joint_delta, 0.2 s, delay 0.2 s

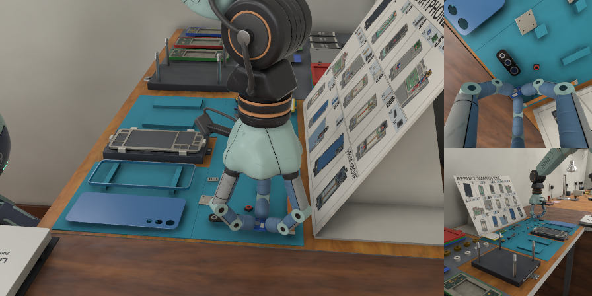R joints 24 44 70 5 55 -55, 545 -250 11, 1 0 -100, 88 48 0, 15, tips 0 -16 132, 13 7 132, -14 8 132. Torso joints 155. Base. Camera 559 -768 399, -11 87 -47, 99 12 0

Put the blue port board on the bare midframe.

R482407667501425512497t500501499i499499499m502498499 B500500500
